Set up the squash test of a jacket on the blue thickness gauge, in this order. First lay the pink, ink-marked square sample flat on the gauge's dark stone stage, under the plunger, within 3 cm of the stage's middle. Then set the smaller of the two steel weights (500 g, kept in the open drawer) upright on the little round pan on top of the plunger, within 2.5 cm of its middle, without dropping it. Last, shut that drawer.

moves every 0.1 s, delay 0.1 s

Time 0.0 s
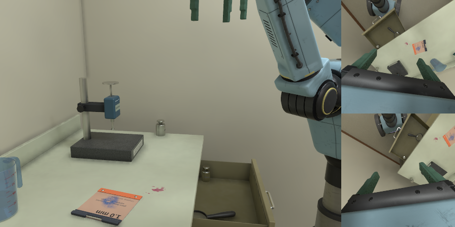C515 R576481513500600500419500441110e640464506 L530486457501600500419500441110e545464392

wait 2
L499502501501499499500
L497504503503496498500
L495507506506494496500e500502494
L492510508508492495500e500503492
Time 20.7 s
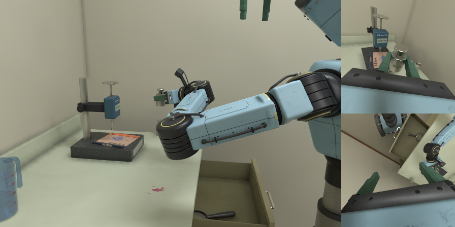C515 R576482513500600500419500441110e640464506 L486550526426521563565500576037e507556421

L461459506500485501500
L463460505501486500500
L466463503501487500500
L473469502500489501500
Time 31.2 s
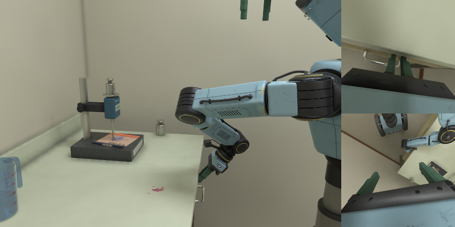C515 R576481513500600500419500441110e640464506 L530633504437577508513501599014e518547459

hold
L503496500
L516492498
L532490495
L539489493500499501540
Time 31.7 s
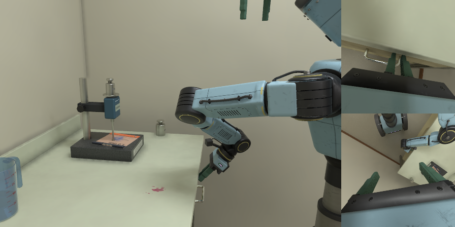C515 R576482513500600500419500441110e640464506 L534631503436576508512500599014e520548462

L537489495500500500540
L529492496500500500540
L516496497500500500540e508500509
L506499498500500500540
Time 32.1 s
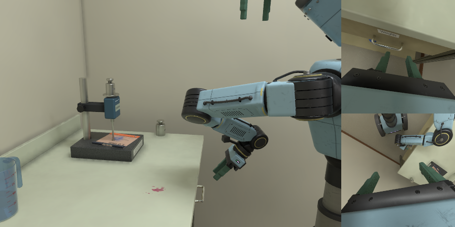C515 R576482513500600500419500441110e640464506 L548627501436576508512500599054e525549467

L500500500500500500540
L500500500500500500540
L500500500500500500533
hold
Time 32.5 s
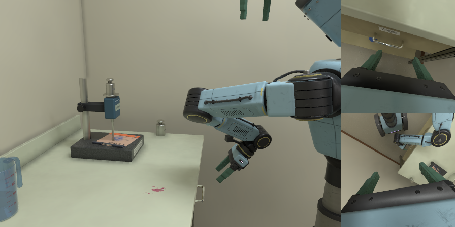C515 R576482513500600500419500441110e640464507 L549627501435576508512500599098e525549467

hold
hold
hold
hold
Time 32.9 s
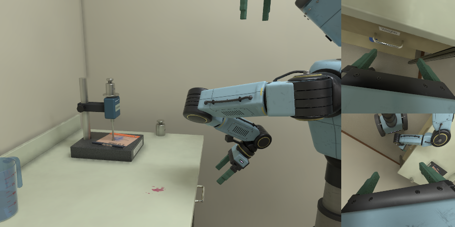C515 R576481513500600500419500441110e640464507 L549627501436576508512500599110e525549467

hold
hold
hold
hold
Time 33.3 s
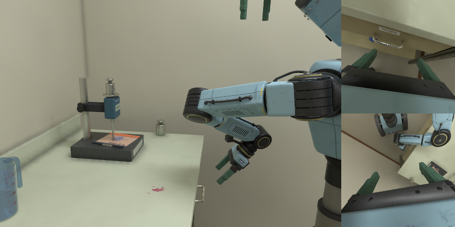C515 R576481513500600500419500441110e640464507 L549627501436576508512500599110e525549467

hold
hold
hold
hold
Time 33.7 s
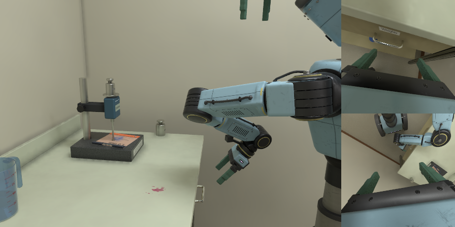C515 R576481513500600500419500441110e640464507 L549627501436576508512500599110e525549467

done
